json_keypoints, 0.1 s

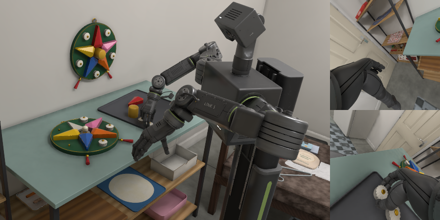R 234 -417 22, 0 0 -100, 65 76 0, 34, tips 12 14 104, 20 61 106, 5 60 106, -8 34 55, -18 33 50. L 408 178 259, 0 0 -100, -100 0 0, 81, tips 13 10 103, 18 -89 104, 3 -90 105, -11 -90 102, -24 -88 86. Base. Camera 684 1003 831, -31 -84 -44, -95 30 10
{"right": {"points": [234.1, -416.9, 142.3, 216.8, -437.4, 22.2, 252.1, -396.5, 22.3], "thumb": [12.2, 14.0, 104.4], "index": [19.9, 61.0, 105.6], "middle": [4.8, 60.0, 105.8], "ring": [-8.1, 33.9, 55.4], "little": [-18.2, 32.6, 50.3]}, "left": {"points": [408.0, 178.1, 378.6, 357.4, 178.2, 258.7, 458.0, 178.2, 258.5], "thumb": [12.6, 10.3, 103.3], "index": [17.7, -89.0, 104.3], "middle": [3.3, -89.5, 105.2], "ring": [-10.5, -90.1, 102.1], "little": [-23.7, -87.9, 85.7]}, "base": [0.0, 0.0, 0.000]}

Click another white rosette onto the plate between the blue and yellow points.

{"right": {"points": [234.0, -417.0, 142.2, 222.6, -430.6, 22.1, 246.1, -403.4, 22.2], "thumb": [14.7, 41.3, 97.3], "index": [18.4, 48.9, 102.5], "middle": [4.8, 49.7, 101.8], "ring": [-8.1, 33.9, 53.4], "little": [-17.2, 32.6, 48.3]}, "left": {"points": [408.0, 178.1, 378.6, 357.6, 178.1, 258.6, 458.2, 178.2, 258.5]}}
